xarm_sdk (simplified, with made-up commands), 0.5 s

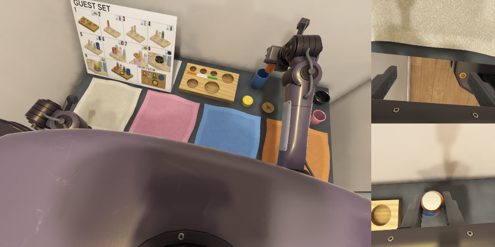R 644 -202 958, 56 -1 -83, 0 -100 1, 29. L 210 439 842, 0 0 -100, 0 -100 0, 110. Base. Head 14 68. Camera 109 14 1476, 36 9 -93, 24 -97 0
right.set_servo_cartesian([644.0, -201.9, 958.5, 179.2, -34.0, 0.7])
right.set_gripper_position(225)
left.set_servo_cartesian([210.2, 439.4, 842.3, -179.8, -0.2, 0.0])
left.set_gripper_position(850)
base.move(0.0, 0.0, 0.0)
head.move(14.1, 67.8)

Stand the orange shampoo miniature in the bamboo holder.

right.set_servo_cartesian([638.8, -100.9, 952.2, 179.4, -34.2, 8.5])
right.set_gripper_position(188)
left.set_servo_cartesian([210.2, 439.6, 842.2, -179.9, -0.2, 0.0])
base.move(0.0, 0.1, 0.0)
